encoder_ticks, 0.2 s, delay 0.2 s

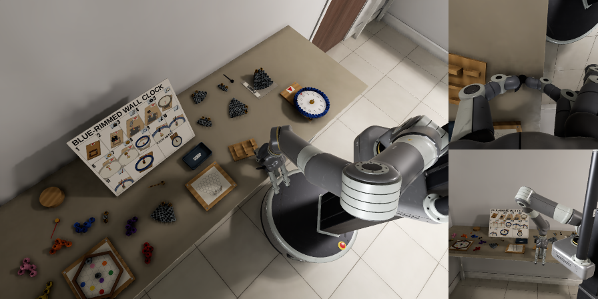R joints -52 64 -51 130 80 52 138, 436 19 5, 0 0 -100, -73 68 0, 9, tips 0 -19 158, 30 120 161, 0 14 160, -30 119 161. Torso joints 833. Base. Camera 601 480 1049, 3 -43 -90, -97 -21 8
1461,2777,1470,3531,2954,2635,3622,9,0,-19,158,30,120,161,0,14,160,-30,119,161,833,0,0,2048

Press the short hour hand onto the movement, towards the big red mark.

1459,2771,1466,3534,2947,2635,3624,0,0,-15,156,30,107,170,0,9,158,-30,107,170,833,0,0,2048
